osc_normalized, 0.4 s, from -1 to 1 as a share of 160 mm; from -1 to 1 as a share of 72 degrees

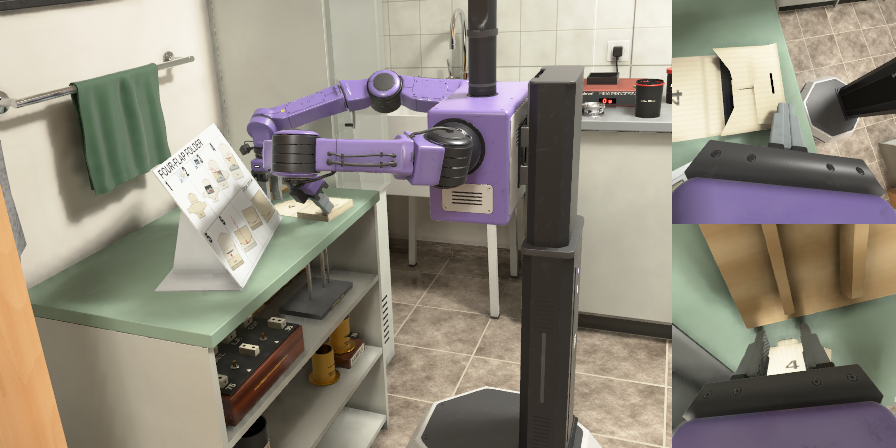R 652 -66 20, 1 0 -100, -11 -99 0, 44. L 447 11 38, -25 -57 -79, -91 41 -1, 0. Base. Camera -294 1541 626, 40 -85 -35, -91 -40 -8

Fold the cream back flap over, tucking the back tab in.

[-0.016, -0.007, -0.031, 0.001, -0.012, -0.003, 0.22, 0.000, 0.000, 0.000, 0.000, 0.000, 0.000, 0.99, 0.000, 0.000, 0.000]
